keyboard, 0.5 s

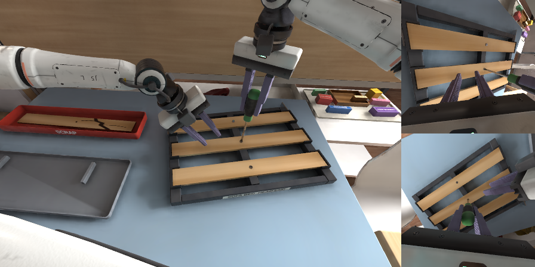R 137 311 370, 0 100 -1, -84 0 54, 29. L 29 416 356, 52 85 8, 80 -52 29, 41. Base. Head 16 48. Camera 498, 0 75 66, 100 0 0

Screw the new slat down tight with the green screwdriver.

R> a1 e62 x29
